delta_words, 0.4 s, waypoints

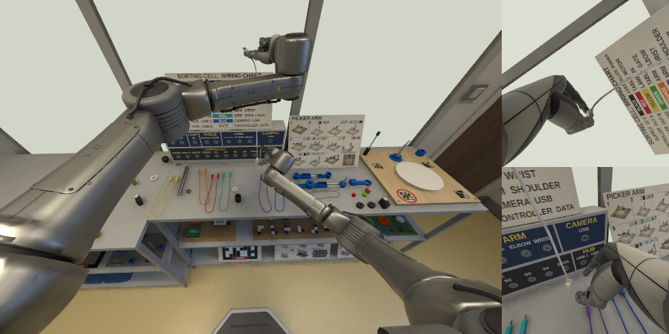R 64 572 639, -53 77 36, 57 0 82, 21, tips 14 24 134, 16 77 136, 7 47 80, -11 44 72. L -1 119 684, -82 9 56, -56 0 -83, 3, tips 16 -38 135, 17 -64 136, 7 -49 68, -11 -46 60. Base. Camera 1499, 0 70 72, 100 0 0

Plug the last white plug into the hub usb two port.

R close 1t500500500i500500500m500500500r500500500 L right 0 close 3t502483494i503517494m500500500r500500500 B500500500
